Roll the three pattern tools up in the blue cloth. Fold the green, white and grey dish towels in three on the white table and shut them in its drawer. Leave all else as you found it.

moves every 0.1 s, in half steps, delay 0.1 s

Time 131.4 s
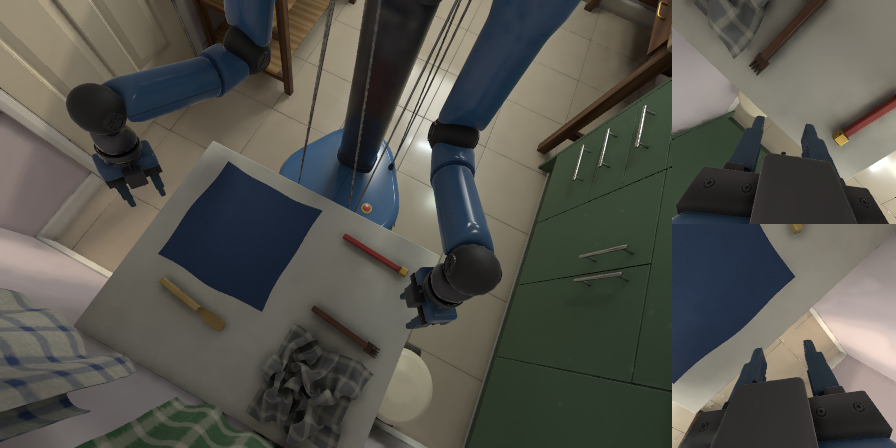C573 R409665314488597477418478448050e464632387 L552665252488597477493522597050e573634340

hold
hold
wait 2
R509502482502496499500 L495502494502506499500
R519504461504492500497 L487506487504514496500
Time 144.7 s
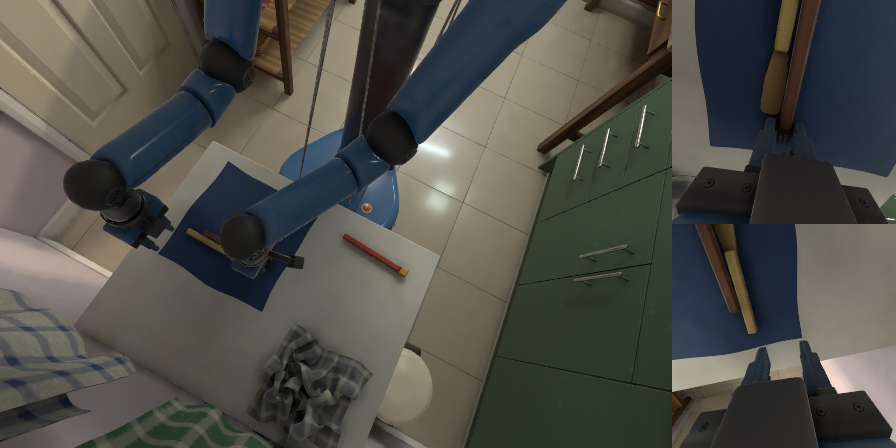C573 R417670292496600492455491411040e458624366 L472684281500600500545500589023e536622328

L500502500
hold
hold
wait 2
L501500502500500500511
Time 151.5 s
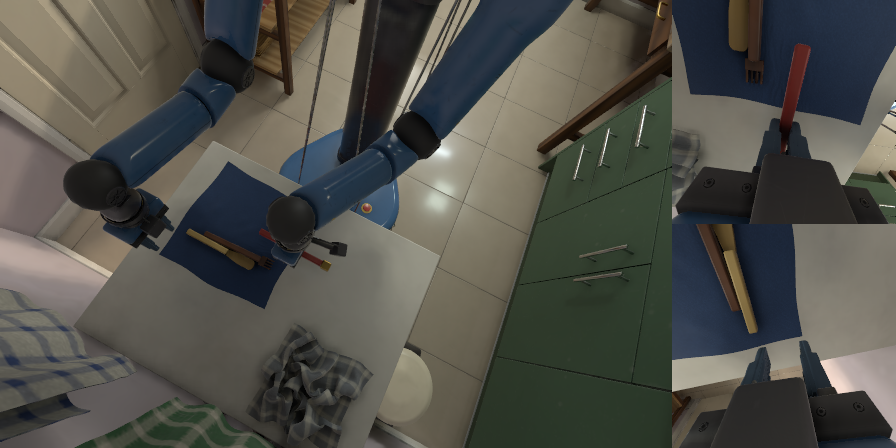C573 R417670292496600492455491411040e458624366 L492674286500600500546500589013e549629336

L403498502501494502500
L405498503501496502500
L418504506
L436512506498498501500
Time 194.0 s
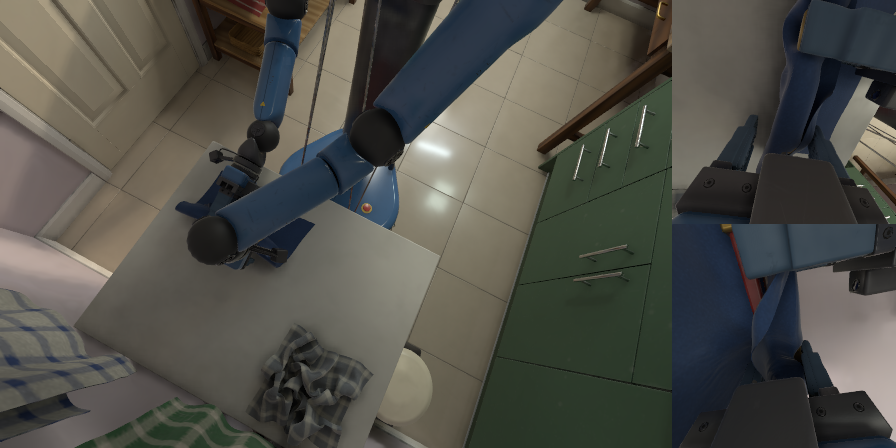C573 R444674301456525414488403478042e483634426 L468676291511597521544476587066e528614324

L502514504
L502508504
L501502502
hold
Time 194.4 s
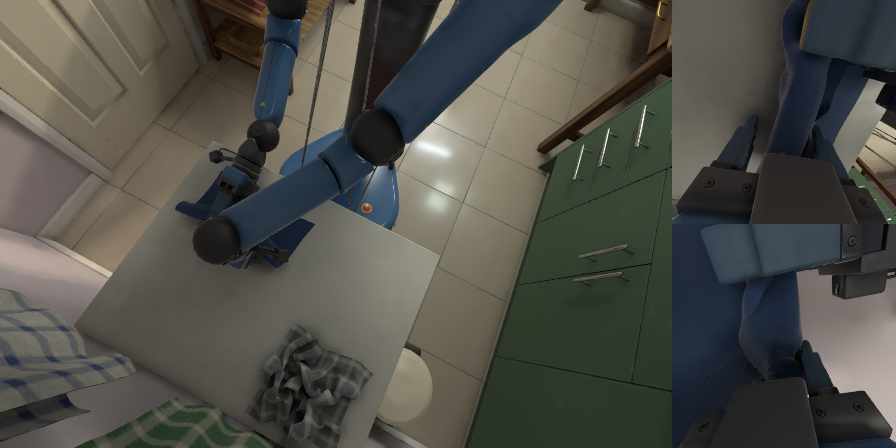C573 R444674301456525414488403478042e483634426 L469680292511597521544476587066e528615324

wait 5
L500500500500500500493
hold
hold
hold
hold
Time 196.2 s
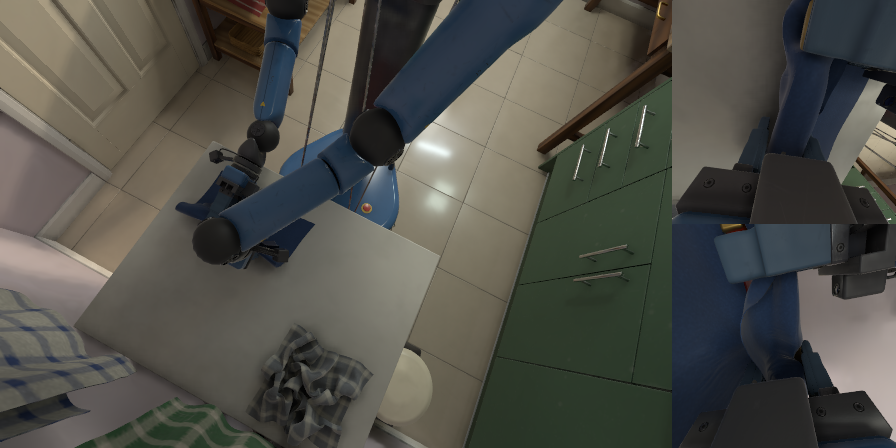C573 R444674301456525414488403478043e483634426 L469680291511597521544476587032e528615324

L500500500500500500493
hold
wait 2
L500500500500500500493
hold
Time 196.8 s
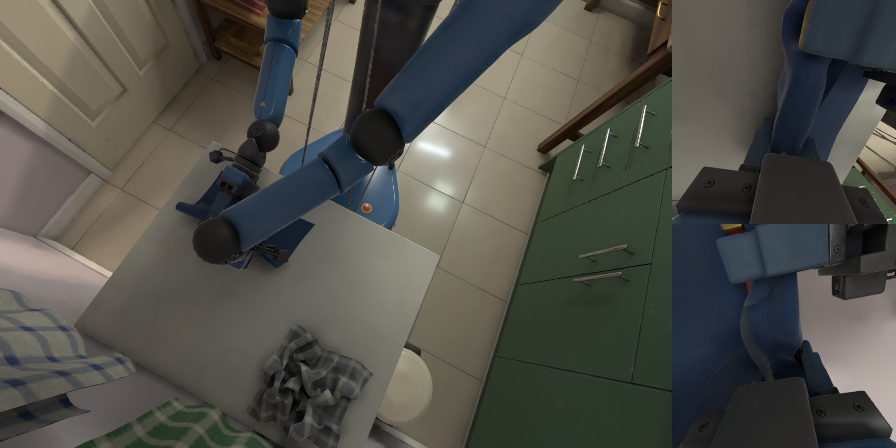C573 R444674301456525414488403478043e483634426 L469680291511597521544476587030e528615324

hold
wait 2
L501498502500500500536
hold
hold
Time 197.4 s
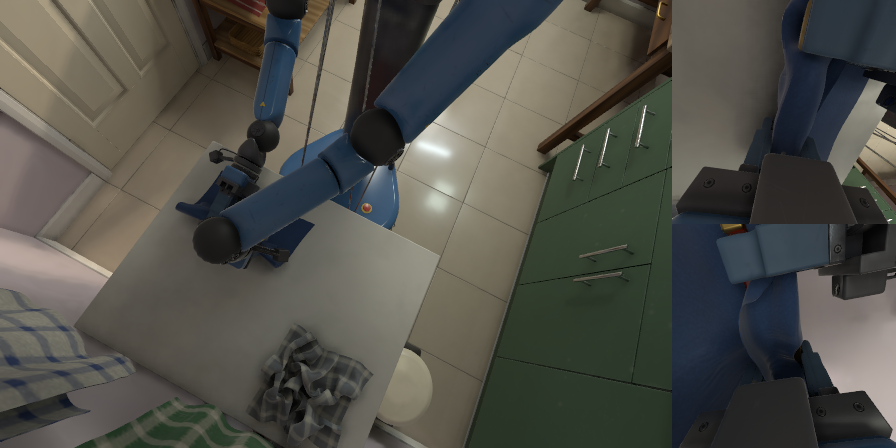C573 R445674301456525414488403478043e483634426 L469680292511597521544476587030e528615324

L500500500
hold
hold
hold
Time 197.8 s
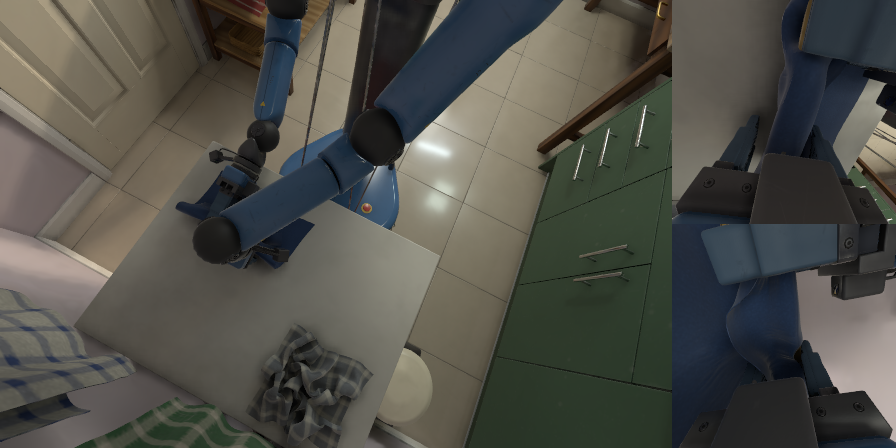C573 R444674301456525414488403478042e483634426 L469680292511597521544476587066e528615324

hold
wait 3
L495496503502500504500
L489492505505498509500
L484490508509496513500
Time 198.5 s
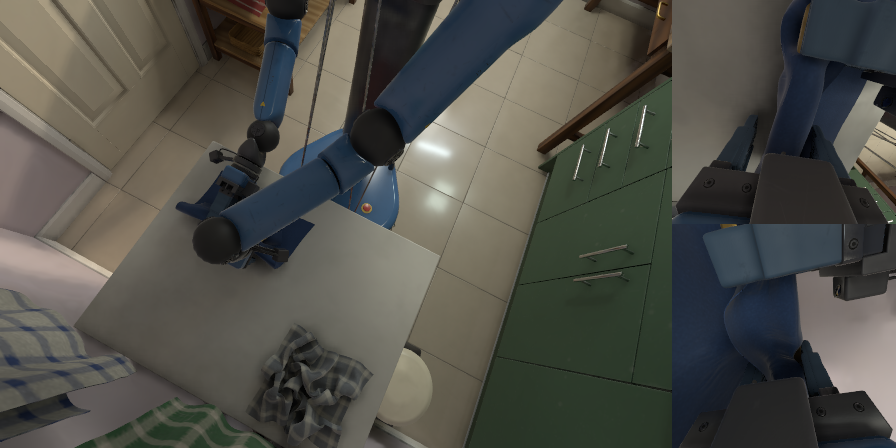C573 R444674301456525414488403478042e483634426 L468679292509597522544476586066e528615324

L478490509511494517500
L476490510509494518500
L475492513509494518500
L473496514510494520500
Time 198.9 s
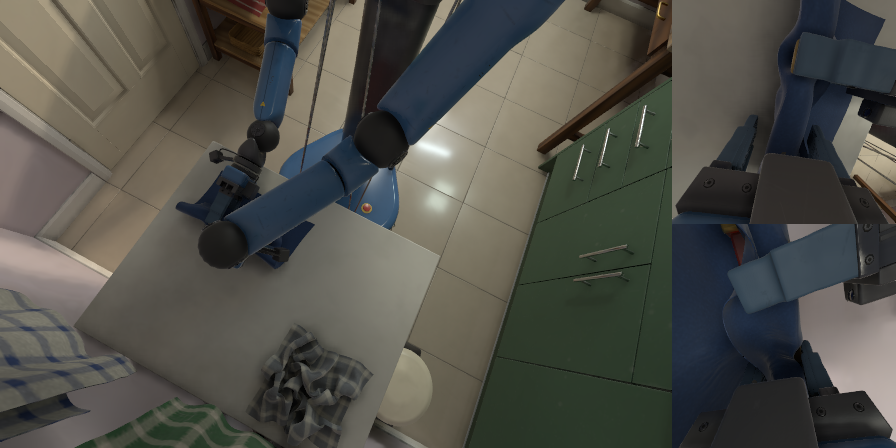C573 R444674301456525414488403478042e483634426 L463677294496596529544476587066e530616324

L473500514510496520500
L474502515510496520500
L476502514510494520500
L478506513508494516500
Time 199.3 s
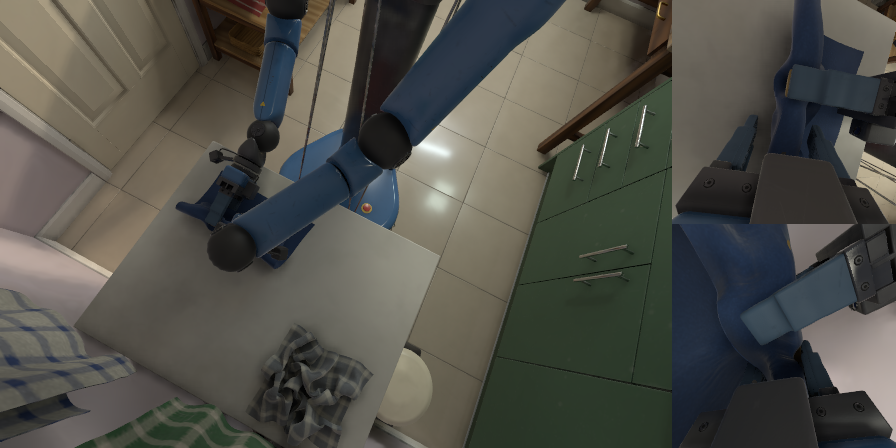C573 R444674301456525414488403478042e483634426 L457678297481591536544475586066e532617324

L481508512506496512500
L488510508504498507500
L496508504
L499504503
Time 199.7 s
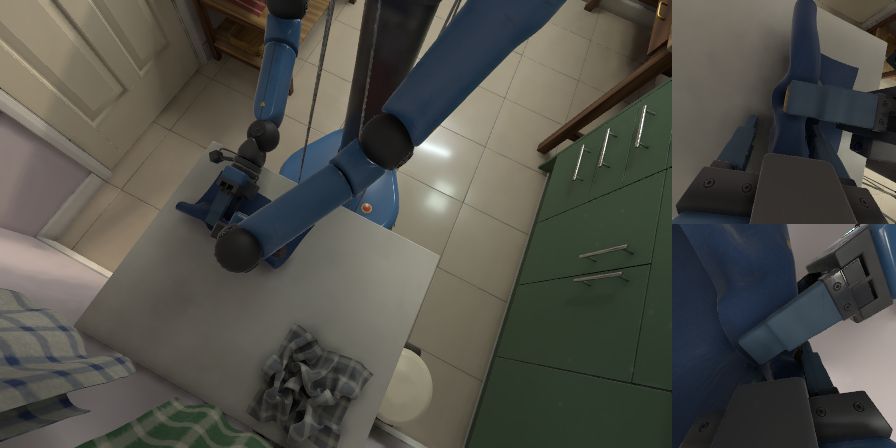C573 R445674301456525414488403478042e483634426 L454679299473588539544475587066e533618325

hold
L502500499
hold
L500500500
hold
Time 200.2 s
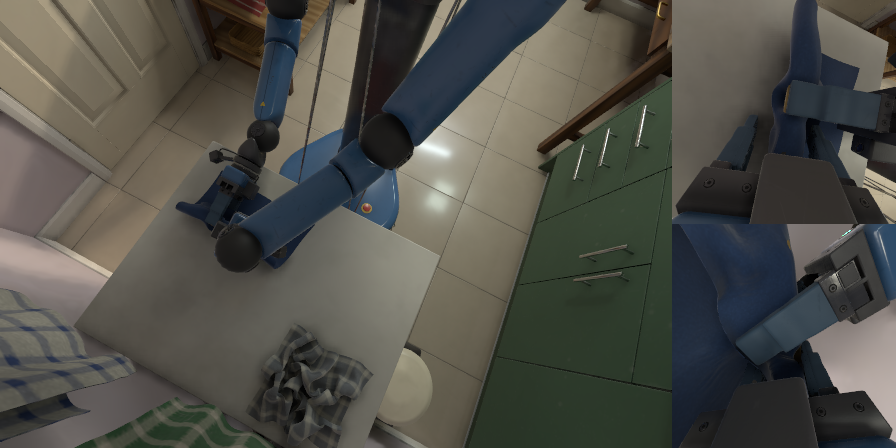C573 R445674301456525414488403478042e483634426 L454680299473588539544475587066e533618325

hold
hold
hold
hold
L500500500500500500492
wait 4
L500498500500500500492
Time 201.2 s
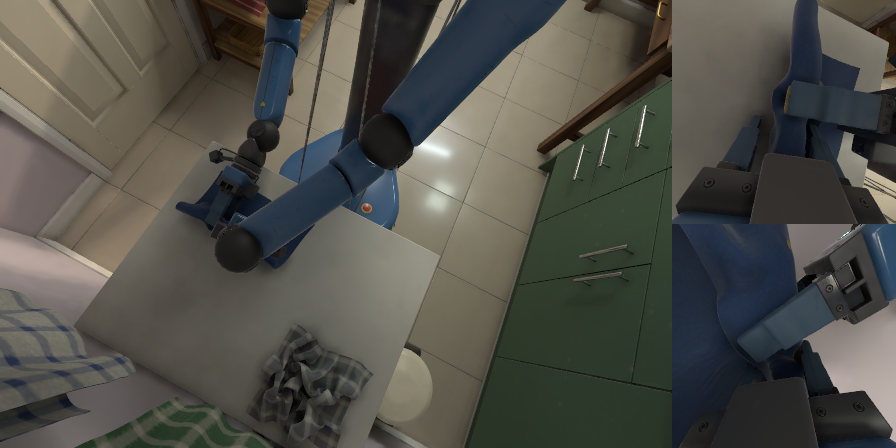C573 R444674301456525414488403478042e483634426 L453680299473588539544475587058e533618325

hold
L500500500500500500492
hold
L501500502501500502492
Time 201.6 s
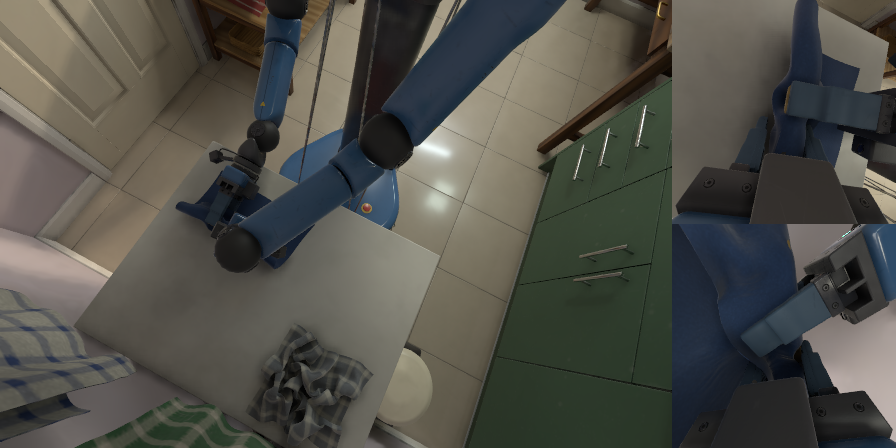C573 R444674301456525414488403478042e483634426 L453680299473588539544475587042e533618325

hold
L502498499500500500492
hold
L500500500500500500492
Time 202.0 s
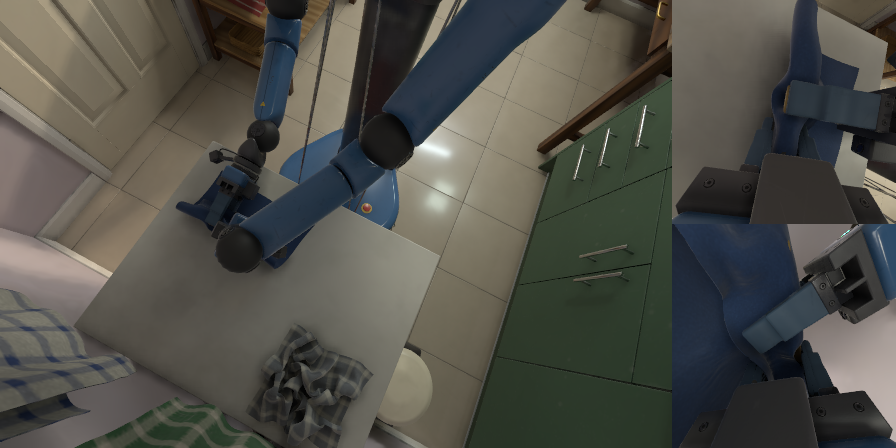C573 R445674301456525414488403478043e483634426 L454680299472588539544475586029e533618325

hold
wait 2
L502498499500500500492
hold
hold
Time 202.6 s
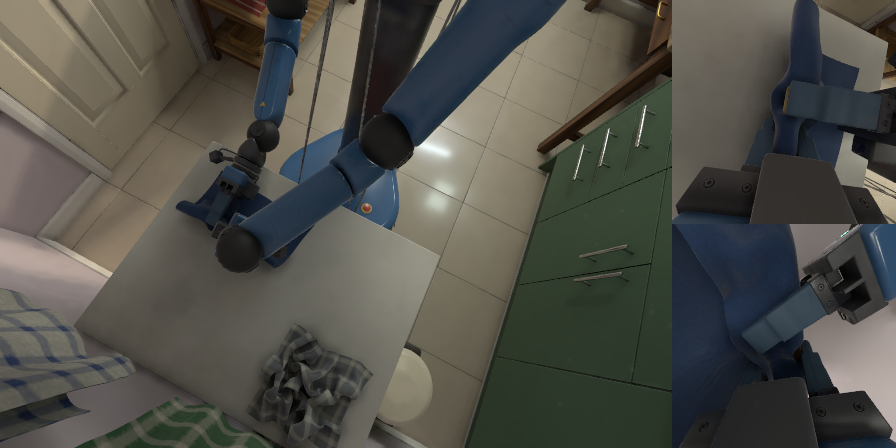C573 R445674301456525414488403478042e483634426 L454680299472588539544476586028e533618325

hold
R501500502498500501509
hold
hold
R498498501
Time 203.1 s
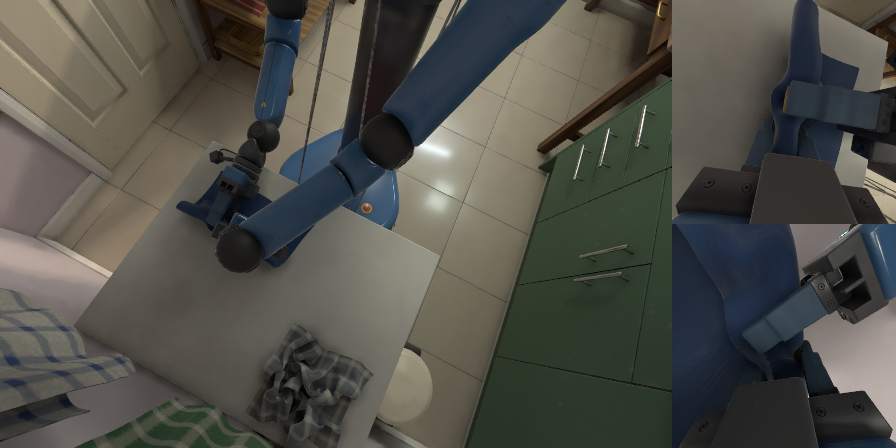C573 R445674301456524414488403479043e483634426 L454680299472588539544476586028e533618325

hold
hold
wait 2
R501498502501500502504
hold
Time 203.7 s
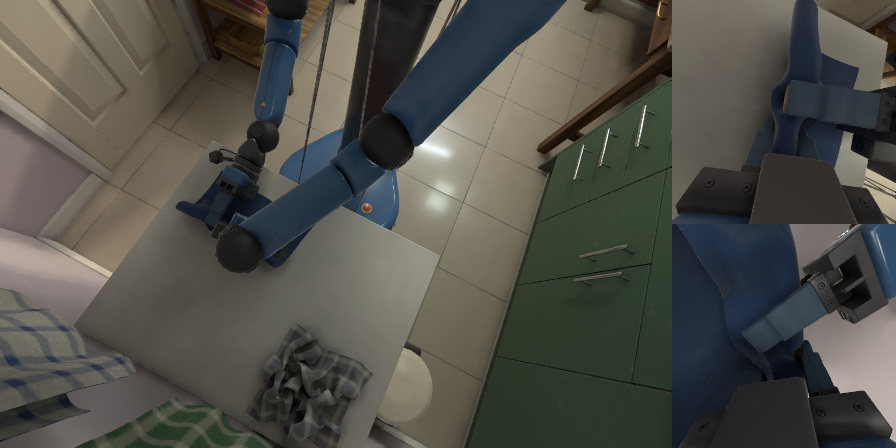C573 R445674301456524413489403479043e483634426 L454680299472588539544475586028e533618325

R501500502500500500500
hold
hold
hold
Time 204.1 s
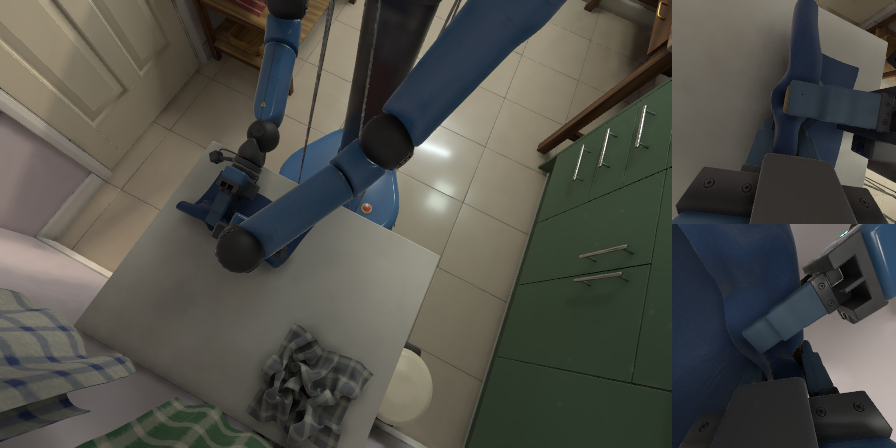C573 R445674301456524414489403479043e483634426 L454680299472588539544476586028e533618325

L500498500
hold
hold
L500498500500500500538
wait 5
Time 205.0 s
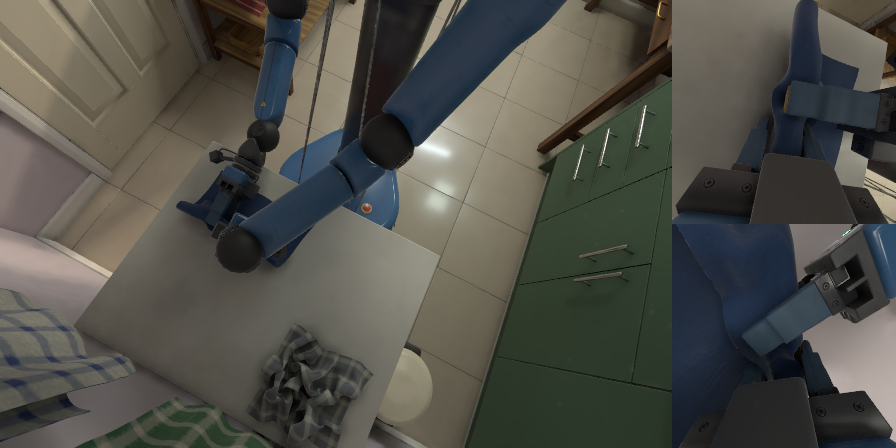C573 R445674301456524414489403478042e483634426 L454680299472588539544476586047e533618325

hold
hold
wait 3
L504490496497500499500
L507476492
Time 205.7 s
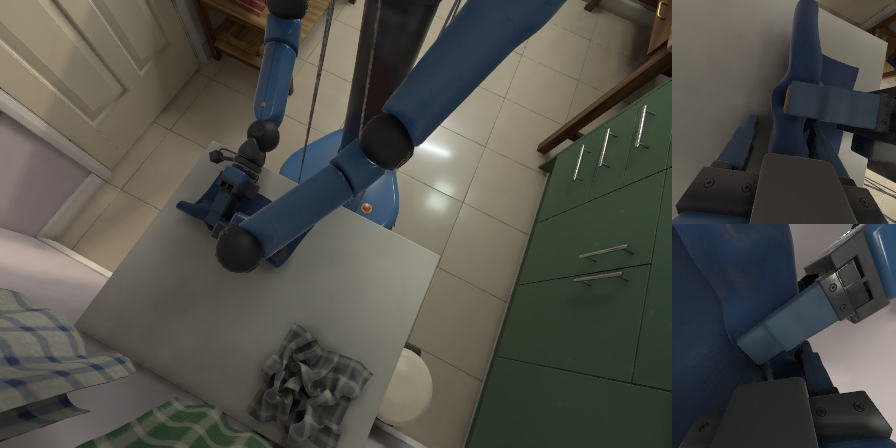C573 R445674301456524414489403478042e483634426 L454680299472588539544476586066e533618325

R500498500 L510464488496500502500
L512456485495500503500
L516452483493500504500
L517454485493500504500
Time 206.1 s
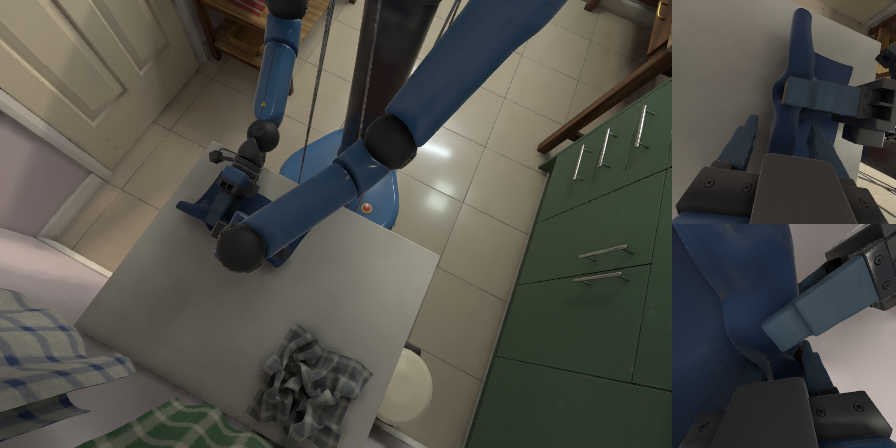C573 R445674301456524414489403478042e483634426 L456673297471589536544479587066e535620325

R500496500 L517462489486500507500
R500494500 L517472494479500511500
R500492500 L518482500473500514500
R500492500 L517486503470500515500
